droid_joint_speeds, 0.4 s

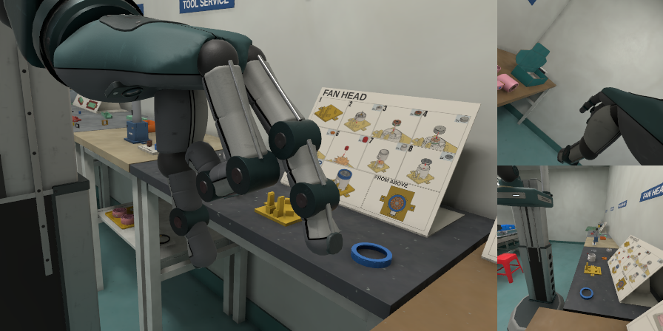R joints -3 70 138 -93 3, 458 39 258, 47 6 -88, 88 1 47, 52, tips 15 1 124, 15 92 126, 6 43 74. Torso joints 935. Base. Camera 584 -77 343, -71 65 -27, 67 75 4

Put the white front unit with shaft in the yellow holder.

[0.00, 0.00, -0.01, 0.01, 0.00, 0.45, 0.000, 0.000, 0.000, 0.000, 0.000, 0.000, 0.000, 0.000, 0.000, 0.000, -0.296, 0.000, 0.001]
